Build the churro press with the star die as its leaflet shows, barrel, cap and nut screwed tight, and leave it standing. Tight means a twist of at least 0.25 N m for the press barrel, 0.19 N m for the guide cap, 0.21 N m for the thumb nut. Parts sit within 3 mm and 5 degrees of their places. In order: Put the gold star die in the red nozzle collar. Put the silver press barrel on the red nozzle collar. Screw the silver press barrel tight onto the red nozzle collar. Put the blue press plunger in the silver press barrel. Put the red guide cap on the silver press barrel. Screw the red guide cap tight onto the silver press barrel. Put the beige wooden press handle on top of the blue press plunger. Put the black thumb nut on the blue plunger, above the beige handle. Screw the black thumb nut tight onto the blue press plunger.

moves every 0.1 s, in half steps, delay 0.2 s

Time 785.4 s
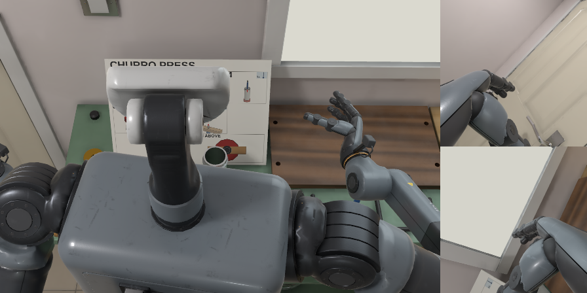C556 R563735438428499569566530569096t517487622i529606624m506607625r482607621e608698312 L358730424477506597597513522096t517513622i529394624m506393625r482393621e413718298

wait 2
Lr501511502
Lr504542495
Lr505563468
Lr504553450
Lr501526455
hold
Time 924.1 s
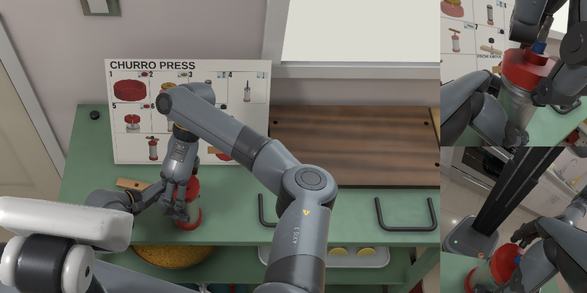C556 R482759398500600500460500408073t517502624i528591625m506591624r487540566e538689354 L484782398576562480473501404048t517486624i526424625m506420625r486457556e385740315

R500500500500520500500i500501500m500498500 Li500512498m499514497
R500500500500536500500t501510500i500497500m500494499r500500498 Li500512498m499514497
R502500502500560500500t501519499i499492500m500491499r500500497e553504479 Li500512498m499514497
R502500502502584500500t501521499i499490500m500490499 Li500512498m499514497
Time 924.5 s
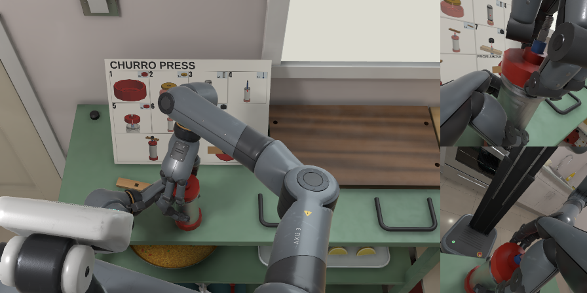C556 R482759398500600500450500413066t517505624i527587625m506587625r487540566e542689353 L484782398576562480473501404048t516486624i526424625m506420625r486457556e385740315

R502500502502598500500t501522498i499489499m500488498r500500497e588500453 Li500512498m499514497
R502502502500600500500m500487498r500500497 Lt503476496i500512498m499514497
R502502502500598500500 Li500512498m499514497
R502502502502598500500r500500497 Li500512498m499514497
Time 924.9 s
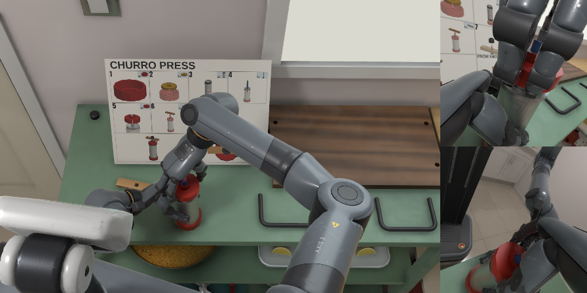C556 R483759398501600500408501460062t517508624i527586625m506587624r487540563e559689344 L484782398576562480473501404048t516486623i526424625m506420625r486457556e385739316

R502502502502594500500 Lt502477496i500512498m499514497
R504502501502586500500e537518455 Li500512498m499514497
R502502502502584500500r500501498 Li500512498m499514497
R502502502502588500500 Lt502476496i500512498m499514497
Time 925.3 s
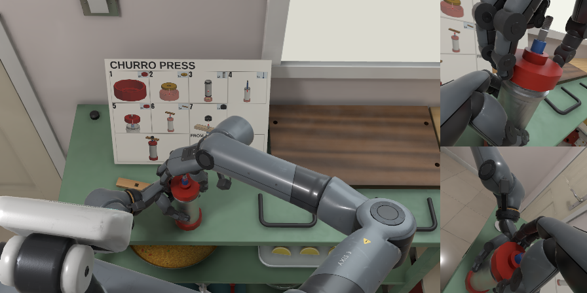C556 R482759398501600499404501529062t517508624i527586624m506586624r487540559e570689334 L484782398576561480473501404048t517485624i526423625m506420625r486457556e385739316

R502504500502592500500 Li500512498m499515497
R502504500502598500500r500501499 Li500512498m499515497
R502504502502600498500 Li500512498m499515497
R504504501502600498500 Li500512498m499515497
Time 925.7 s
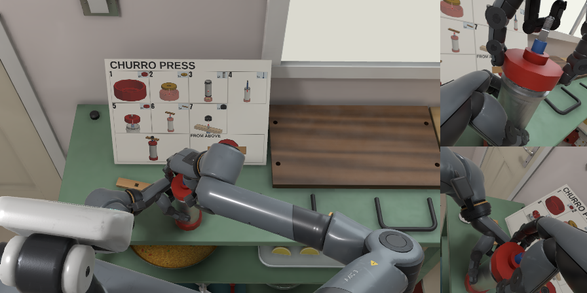C556 R482759398499600499443500582062t517508624i527586624m506586624r487541558e569704326 L485782398576562479473501404048t517486624i526423625m506420625r486457556e385739316

R504504501502602498500 Li500512498m499515497
R502504502499602496500e416554522 Li500512498m499515497
R502502500499596496500e418534532 Li500512497m499515496
R502502500501576496500 Li500512497m499515496
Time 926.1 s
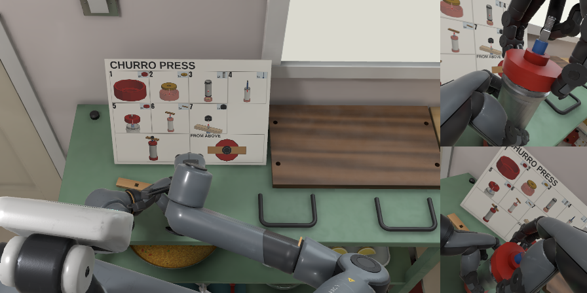C556 R483759398498600500515501599062t517507624i527585624m506586624r487542557e555719327 L485782398576562480473501404048t517485624i526423625m506420625r486457556e385740316

R502502500501552496500 Li500512497m499515496
R504502499500528498500 Lt502474495i500513498m499515497
Lt502472494i500513498m499516496
Li500514498m499516496
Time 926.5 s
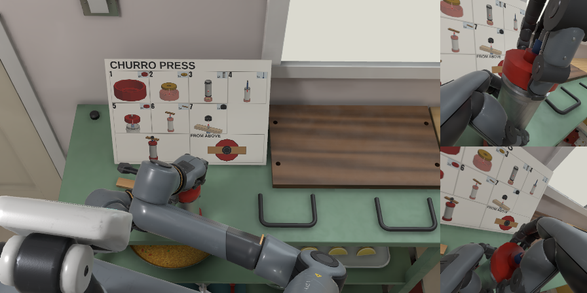C556 R482759398499600500561500580062t517507624i527585624m506585624r487542557e544723330 L485782398576561480473501404048t517486624i526424624m506420625r486457556e385740316

Li500514498m499516496
R500500500500500500500 Li500514497m499516496
Li500514497m499516496
Li500514497m499516496
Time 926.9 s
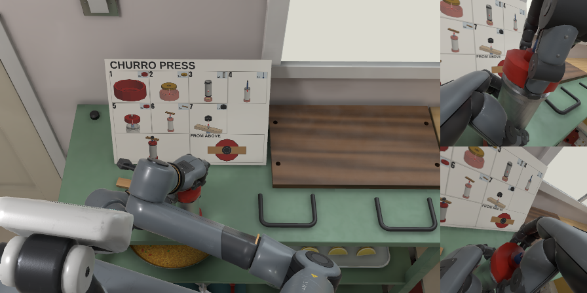C556 R482759398499600500562501578062t517507624i527585624m506585624r487542557e543723330 L485782398576562480473501404047t517486624i526424625m506420625r486457556e385740315

Li500513497m499516496
Rt501518499i500493500m500491499r500501499 Lt502473494i500513497m499516496
R502502500500498498500t501507500i500497500m500497500 Lt502474495i500512498m499515497
R504502499500494498500t500499500i500501500m500501500r500499500 Li500512498m499515496
R504502499500480498500t500499500i500501500m500501500r500499501 Lt502475495i500512498m499515496
R502502500500460498500t499499500i500502500m500502500 Li500512498m499514496
R502502500500434500500t499499500i500503500m500503500 Lt502476496i501512498m499514497
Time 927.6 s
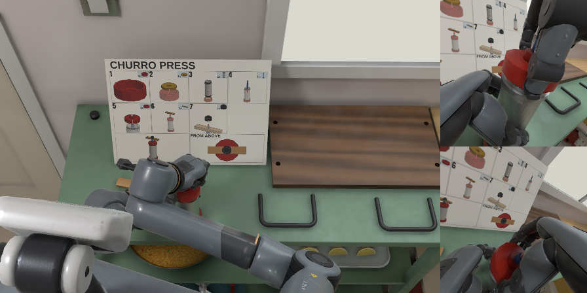C556 R483759399499600500560500580065t518504624i527585624m506586624r487542557e545722330 L485782398576561480473501404048t517486624i526424624m506420625r486457556e385740315

R502500502500412500500t499496500i501506500m500506500r500500501e584456482 Li501512498m499514497
R500498500500400500500t499493500i501508500m500507500r500499505 Li501512498m499514497
R500498500500398502500m500506500r500499505 Li501512498m499514497
R498498500500398502500t500498500r500499506e566432493 Lt502475495i501512498m499514497
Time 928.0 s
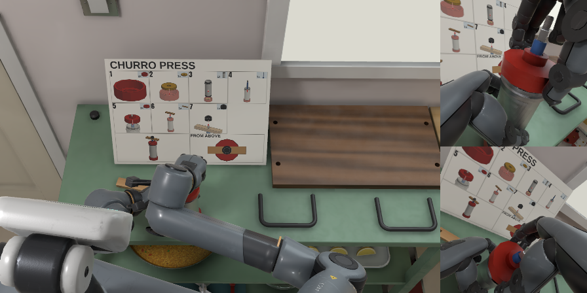C556 R483759399501600500511500599073t517501624i528590625m506591624r487542558e560714327 L484782398576562480473501404048t517486624i526424624m506420625r486457556e385739315

R498498500500398502500t500501500r500499505 Li501512498m499514497
R498498500498402502500t500502500 Li501512498m499515497
R498496500498406502500 Lt502474495i500512498m499515497
R498496500500410502500r500500501 Li500512498m499515497
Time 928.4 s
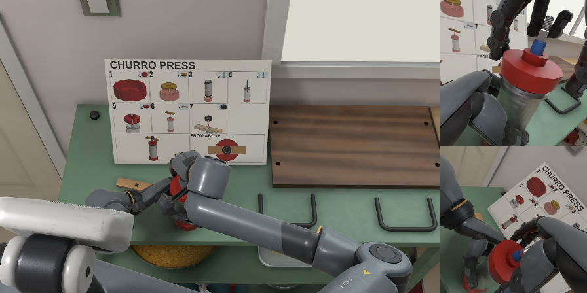C556 R483759398501600500440501580081t517498624i528595625m506595624r487540565e571699328 L484782398576562480473501404048t517486624i526424624m506420625r486457556e385739315

R500496502500416502500 Li500512498m499515497
R500498502500418502500 Li500512498m499515497
R496496501498410502500 Li501512498m499515497
R496496499498404502500 Li501512498m499515496
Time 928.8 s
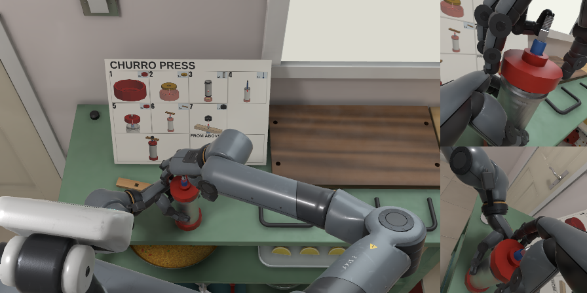C556 R483759399501600500404501528080t517498624i528595625m506595624r487540566e569686337 L484782398576562480474501404048t517486624i526424624m506420625r486457556e385739315

R494496499500400502500 Li501512498m499515496
R496498499500400502500 Li501512498m499515496
R496498499498398500500 Li501512498m499515497
R498498498498402500500e408494547 Li501512498m499515497
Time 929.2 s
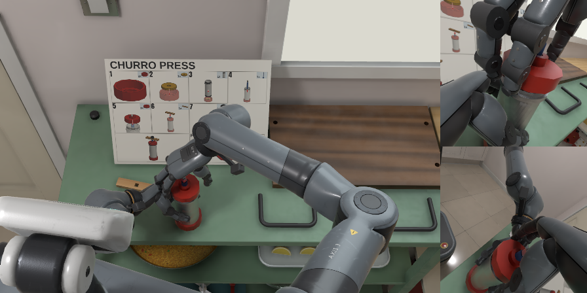C556 R483759398500600501409500458080t517498624i528595625m506595624r487540566e555689347 L484782398576562480474501404047t516486624i526424624m506420625r486457556e385739315

R496496499500420500500 Li501512498m499515497
R498498498500440500500 Li501512498m499515497
R500500500500468500500 Li501512498m499515496
Li501512498m499515496
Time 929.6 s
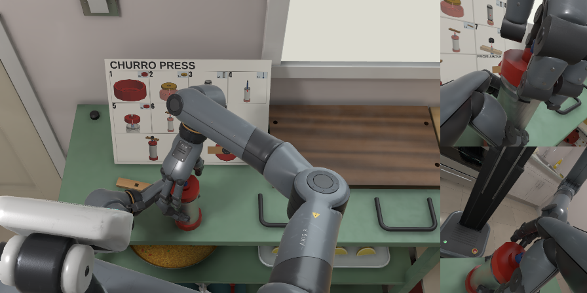C556 R482759398500600500452500412080t517498624i528595625m506595624r487540566e539688354 L484782398576561480473501404048t516486624i526424624m506420625r486457556e385740315

R500500500 Li501512498m499515496
Li501512498m499515497
Rt500503500i500496500m500496500 Li501512498m499515497
Rt500509500i499490500m500491500 Li501512498m499515497
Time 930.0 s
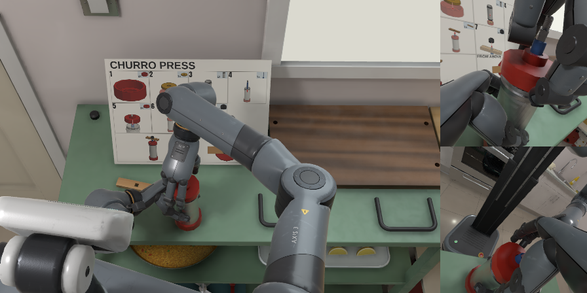C556 R483759398500600500460500408080t517498624i528595625m506595624r487540566e538688354 L484782398576562480473501404047t516486624i526424624m506420625r486457556e385739315

R498500500500502500500t500502500i500498500m500499500 Li501512498m499515496
R500500500500504500500t500508500i500496500m500497500r500500499 Li501512498m499515496
R500500500500510500500t500502500i500497500m500497500r500500501 Lt503475495i501512498m499515496
R500500500500524500500t500504500i499495500m500495500 Li501512498m499515497
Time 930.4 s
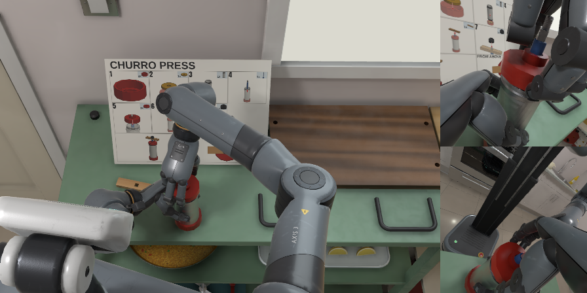C556 R483759398500600500459500409070t517504624i527590625m506591624r487540566e538688354 L484782398576562480473501404047t516486624i526424624m506420625r486457556e385739315

R500500500500542500500t500499500i500499500m500495500r500500501e539498488 Lt503474495i501512498m499515497
R500500500500568500500t501506500i500497500m500498500r500500499 Li501512498m499515497
R502500502500590500500t501515500i500494500m500495500r500500497 Li501512498m499515496
R502500502500600500500t502523499i499490500m500491499e587498451 Li501512498m499515496
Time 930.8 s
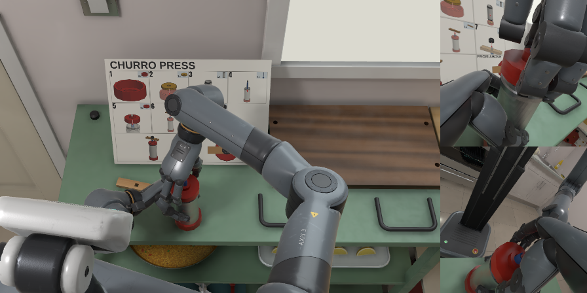C556 R482759398500600500432500426066t516505624i527587625m506587625r487540567e547688351 L484782398576561480473501404047t517486624i526424624m506420625r486457556e385740315

R502500502502600500500i499489500r500500497 Lt503475495i501512498m498515496
R502502502502596500500t501522498i499487500m500488499r500500497 Li501512498m498515497
R502502502502592500500t501521498r500500497 Li501512498m498515497
R502502502502588500500m500488498r500500497 Li501512498m498515496
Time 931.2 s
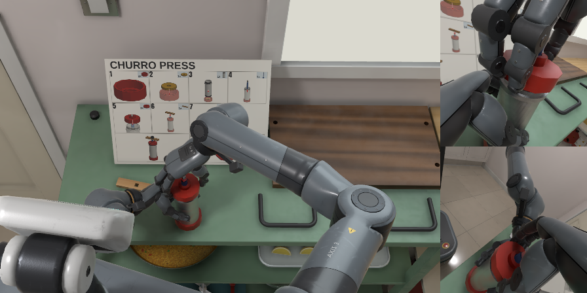C556 R482759398501600499400501492062t517508624i527587625m506587625r487540563e564687341 L484782398576562480473501404047t517485624i526424624m506420625r486457556e385739316

R502502502502582502500r500500497e536518458 Lt502476496i501512498m498515497
R502502502502582502500 Lt502477496i501512498m498515497
R504502501502584500500r500501497 Li501512498m498514497
R502504502502588500500 Lt502478496i501511498m498514496
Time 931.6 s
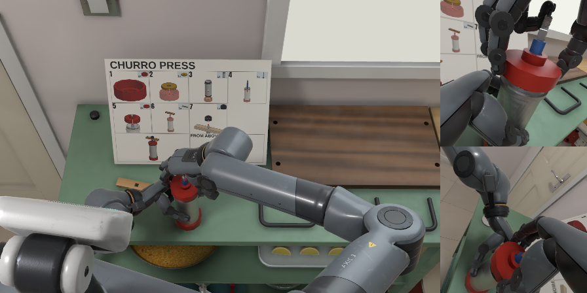C556 R482759398500600499415500552062t517508624i527586625m506587625r487540560e572690333 L484782398576562480473501404047t517485624i526423625m506420625r486457556e385739316

R502504502502594498500 Li501511498m498514496
R502504502502600498500r500501499 Li501511498m498514496
R504504501502602498500 Lt502477496i501512498m498515497
R504504501502602498500 Lt502476496i501513498m498515497
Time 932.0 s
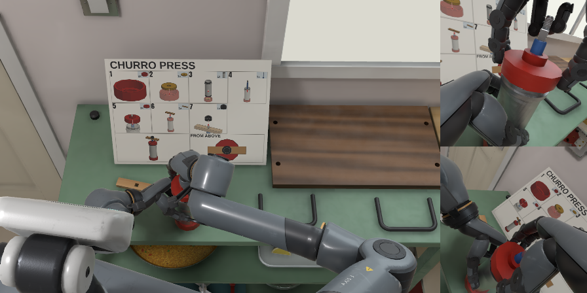C556 R482759398499600499468501595062t517508624i527586625m506587624r487541557e567707326 L485782398576562480473501404047t517485623i526423625m506419625r486457556e385739316

R504504501502602498500e418556519 Lt502475495i501513498m499516496
R504502501499598496500e420536531 Li501513498m499516496
R502502500499578496500 Li501513498m498516496
R502502500501552496500 Li501513497m498516496
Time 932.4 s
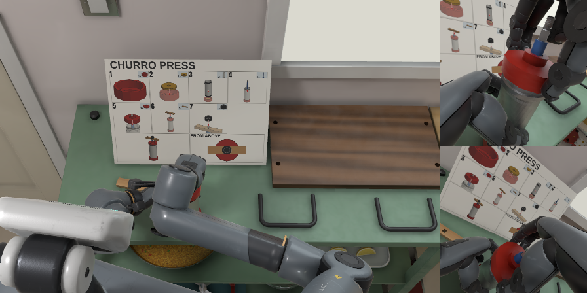C556 R482759398498600500541501591062t516507624i527585625m506586624r487542557e552719329 L485782398576562480473501404047t517485623i526423625m506419625r486457556e385740316

R504502499500526498500 Li501512497m498515496
R504502499500508498500 Li501512498m498515497
R504502499 Li501512498m498515496
Lt502474495i501513498m499516496
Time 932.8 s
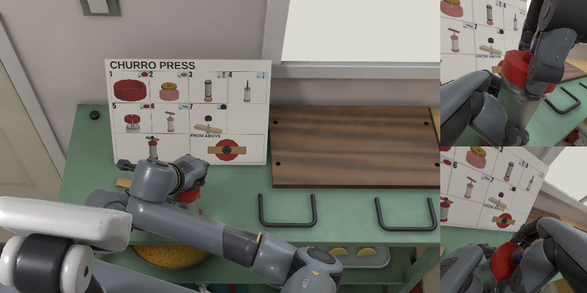C556 R482759398499600500562501579062t516507624i527585625m506586624r487542557e544722331 L485782398576561480473501404047t517485623i526424624m506420625r486457556e385740315

R500500500500500500500 Li501513498m499516496
Li501513498m499516497
Li501513498m499516497
Li501513498m499516497
Rt501518498i499491499m500492499r500501499 Li501513498m498516496
R502502500500498498500t500507500i500497500m500497500r500501500 Lt502475495i501512498m498515496
R504502499500496498500t500499500i500501500m500501500r500499500 Lt502476495i501512498m498515496
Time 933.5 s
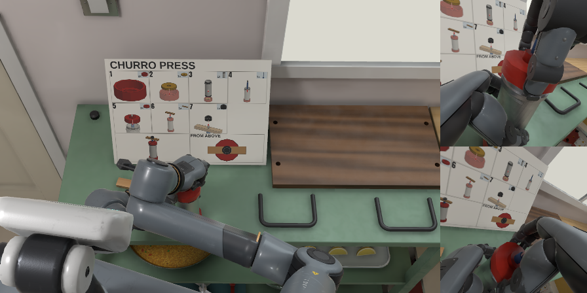C556 R482759398499600500562501578062t516507624i527585625m506586624r487542557e544722331 L485782398576562480473501404047t517485624i526424625m506420625r486457556e385740315

R504502499500480498500r500499501 Li501511498m498515497
R502502500500460498500t500499500i500502500m500502500 Lt501476496i501511498m498514497
R502502502500434500500t499499500i500503500m500503500 Li501511498m498514497
R502500502500412500500t499496500i501506500m500506500r500500501e582454483 Li501511498m498514497
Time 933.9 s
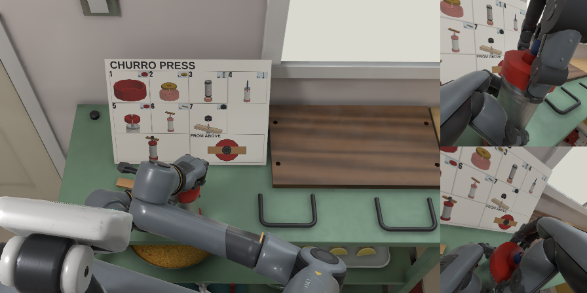C556 R483759398500600500550500587067t517504624i527587625m506587624r487542557e548720330 L484782398576561480473501404047t517485623i526424625m506420625r486457556e385740315

R502498500500400500500t499494500i501507500m500507500r500499505 Lt502477496i501511498m498514497
R500498500500398500500t499494500r500499505 Li501511498m498514497
R498498500500398502500t500498500r500499506e564432494 Li501511499m498514497
R498498500498398502500r500500505 Lt502476495i501511498m498514496
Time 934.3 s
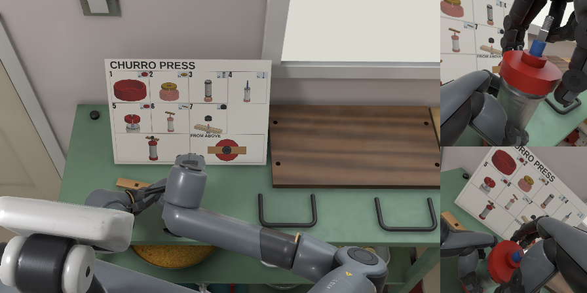C556 R483760398501600500483501599080t516498624i528594625m506594625r487541561e565710327 L484782398576562480473501404047t516486624i526424624m506420625r486457556e385739315

R498498500498402502500r500500504 Li501511498m498514496
R498496502500406502500 Lt502476496i501511498m498514497
R500496502500412502500 Lt503475495i501511498m498514497
R500496502500418502500 Li501511498m498514497
